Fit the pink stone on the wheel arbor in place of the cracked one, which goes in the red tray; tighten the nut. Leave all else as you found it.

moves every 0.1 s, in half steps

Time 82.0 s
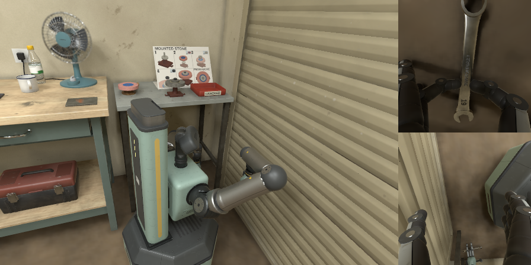C527 R580726494500600500407500463126t500425645i523574647m500574647r477574647e579634421 L511828664500600499447501585012t500517630i523411640m500487631r477420644e464709629

L500492500
L500490500
L502488499
L502488499
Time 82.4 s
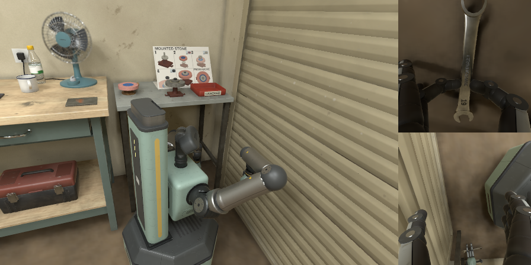C527 R580726494500600500407500463126t500425645i523574647m500574647r477574647e579634421 L512827664500600500447500585012t500517630i523411640m500487631r477421644e464709629

L500488500
L498488501
L500488500
L500488500
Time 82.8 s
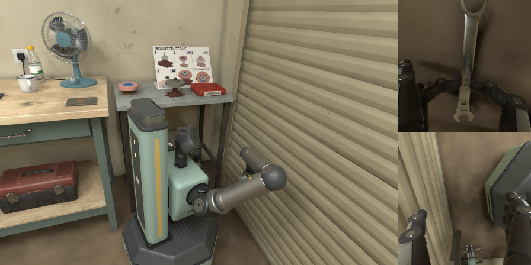C527 R580726494500600500407500463126t500425645i523574647m500574647r477574647e579634421 L512825664500600500447500585012t500517630i523411640m500487631r477421644e463708629

L500488500
L500488500
hold
hold
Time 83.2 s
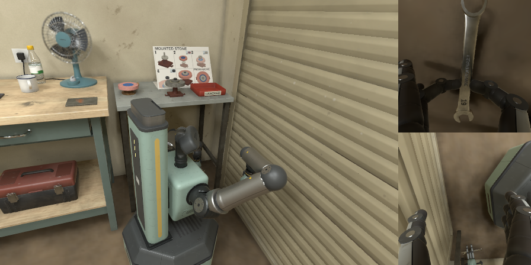C527 R580726494500600500407500463126t500425645i523574647m500574647r477574647e579634421 L511824664500600500447500585012t500517630i523411640m500487631r477421644e462707629

hold
L493492492
L485486484
L481484480
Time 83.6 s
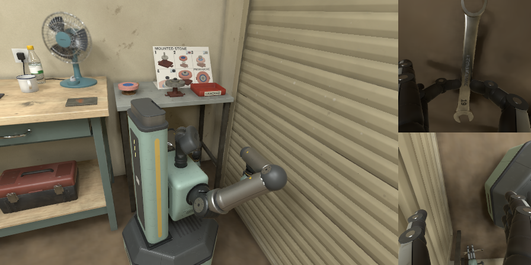C527 R580726494500600500407500463126t500425645i523574647m500574647r477574647e579634421 L509822662500600500447500585012t500517630i523411640m500487631r477421644e460706629

L480484478
L480484476
L482484473
L486484465
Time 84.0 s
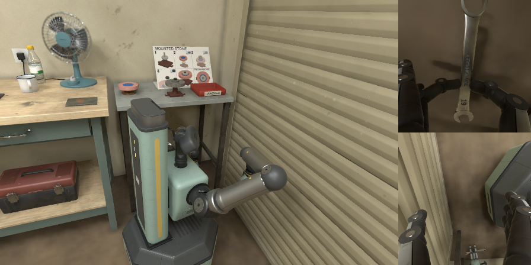C527 R580726494500600500407500463126t500425645i523574647m500574647r477574647e579634421 L505820656500600500447500585012t500517630i523411640m500487631r477421644e452704629

L488484460
L493486455
L500488452
L507490448
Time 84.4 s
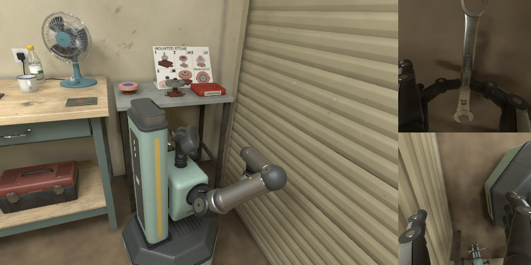C527 R580726494500600500407500463126t500425645i523574647m500574647r477574647e579634421 L504818647500600500447500585012t500517630i523411640m500487631r477421644e446703629

L512492444e503494501
L513494445
L514492445
L512494444
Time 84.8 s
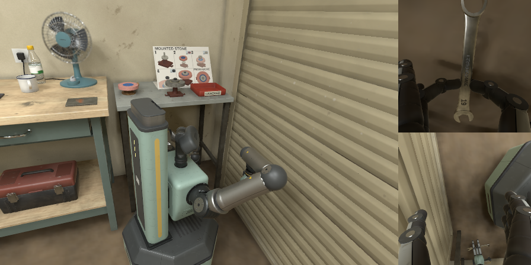C527 R580726494500600500407500463126t500425645i523574647m500574647r477574647e579634421 L507817634500600500447500585012t500517630i523411640m500487631r477421644e446702629

L513494447
L513494452
L511492459
L509494468
